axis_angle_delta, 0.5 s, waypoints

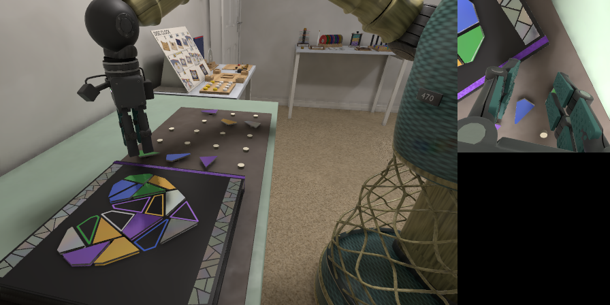R 872 -33 861, 0 1 -100, 35 -94 -1, 47. Camera 743 477 1110, -13 -86 -50, -99 15 0

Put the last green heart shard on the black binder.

position: 0.1 -6.3 -1.6; rotation: -0.05 -0.02 -1.00 6.6
